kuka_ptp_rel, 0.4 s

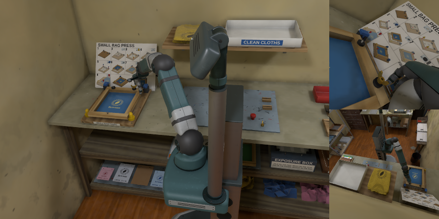R joints 56 39 83 17 0, 463 -564 77, 4 -6 -100, 56 -82 8, 50, tips 15 4 123, 14 95 123, 6 44 74. Torso joints 505. Base. Camera -104 922 1004, 22 -79 -57, -97 -22 -7

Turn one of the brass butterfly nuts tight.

PTP_REL {A1 -1.48, A2 -0.58, A3 1.05, A4 -0.19, A5 0.09}
GRIP(46.1)
SET_index({index_x 0.9, index_y -3.7, index_z 0.5})
SET_base({forward -0.1, left 0.0, turn_left -0.07})
